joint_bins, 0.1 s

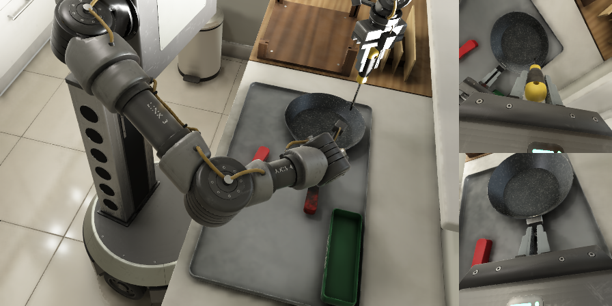R joints 68 23 -85 83 -51 12 -134, 519 2 57, -14 70 -71, 98 20 0, 8. L joints 119 19 -120 98 -67 24 122, 544 182 240, 0 2 -100, 69 72 1, 33. Torso joints 745. Base. Camera 588 -800 941, -24 61 -76, 90 43 6

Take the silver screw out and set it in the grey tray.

129 128 128 129 127 128 129 0 128 128 128 128 128 128 128 53 128 128 128 128
